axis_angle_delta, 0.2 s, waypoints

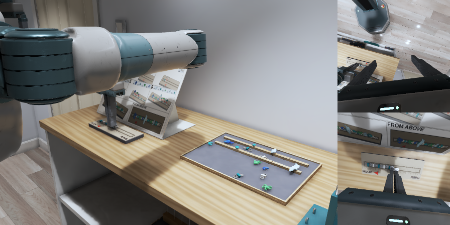R 587 -46 44, 0 0 -100, -43 -90 0, 5. L 503 287 302, 0 0 -100, 0 100 0, 128. Base. Camera -302 -592 456, 88 32 -34, 34 -94 -1

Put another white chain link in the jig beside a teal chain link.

right position: 0.0 0.0 -0.5; gripper: 0.0
left position: 0.0 0.0 0.0; rotation: 0.75 -0.66 -0.01 0.1
base: 0.0 0.0 0.0
